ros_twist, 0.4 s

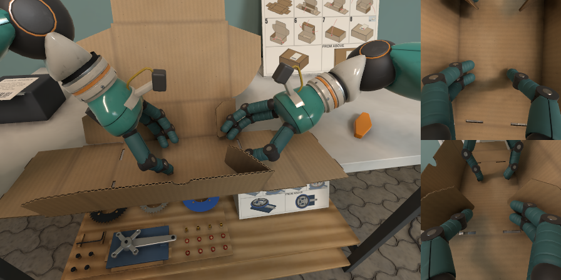R 458 -96 816, 0 84 -54, 100 0 0, 59, tips 0 -38 145, 12 38 146, -12 38 146. L 466 28 803, 6 -46 -88, -100 1 -7, 51, tips 0 35 146, 12 -34 147, -12 -34 146. Base. Head -8 39. Camera 191 -11 1045, 77 -11 -63, -14 -99 0

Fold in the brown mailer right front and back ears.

right_twist: {linear: {x: 0.000, y: 0.004, z: 0.000}, angular: {x: 0.00, y: 0.00, z: 0.00}}
right_gripper: {position: 0.069}
right_thumb: {thumb_x: 0.000, thumb_y: -0.009, thumb_z: -0.001}
right_index: {index_x: 0.000, index_y: 0.004, index_z: 0.000}
right_middle: {middle_x: 0.000, middle_y: 0.006, middle_z: 0.001}
left_twist: {linear: {x: 0.000, y: 0.000, z: 0.000}, angular: {x: 0.00, y: 0.00, z: 0.00}}
left_gripper: {position: 0.051}
left_thumb: {thumb_x: 0.000, thumb_y: 0.000, thumb_z: 0.000}
left_index: {index_x: 0.000, index_y: 0.000, index_z: 0.000}
left_middle: {middle_x: 0.000, middle_y: 0.000, middle_z: 0.000}
cmd_vel: {linear: {x: 0.000, y: 0.000}, angular: {z: 0.000}}
head: {pan: 0.00, tilt: 0.00}
